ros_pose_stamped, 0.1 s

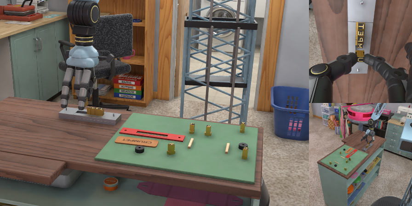R 545 -488 883, 6 -1 -100, 98 -17 6, 9, tips 0 -17 175, 30 95 177, 0 15 178, -30 94 177. Camera 1851 -148 1359, -93 -7 -35, -9 100 3
pose: {position: {x: 0.5449, y: -0.4876, z: 0.8830}, orientation: {x: 0.764, y: 0.644, z: 0.022, w: 0.022}}
gripper: {position: 0.0085}
thumb: {thumb_x: 0.0000, thumb_y: -0.0173, thumb_z: 0.1753}
index: {index_x: 0.0303, index_y: 0.0950, index_z: 0.1767}
middle: {middle_x: 0.0000, middle_y: 0.0146, middle_z: 0.1777}
ring: {ring_x: -0.0303, ring_y: 0.0942, ring_z: 0.1766}

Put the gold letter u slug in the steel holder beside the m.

pose: {position: {x: 0.5444, y: -0.4869, z: 0.8777}, orientation: {x: 0.761, y: 0.648, z: 0.026, w: 0.022}}
gripper: {position: 0.0000}
thumb: {thumb_x: 0.0000, thumb_y: -0.0081, thumb_z: 0.1714}
index: {index_x: 0.0303, index_y: 0.0949, index_z: 0.1768}
middle: {middle_x: 0.0000, middle_y: -0.0004, middle_z: 0.1717}
ring: {ring_x: -0.0303, ring_y: 0.0941, ring_z: 0.1767}
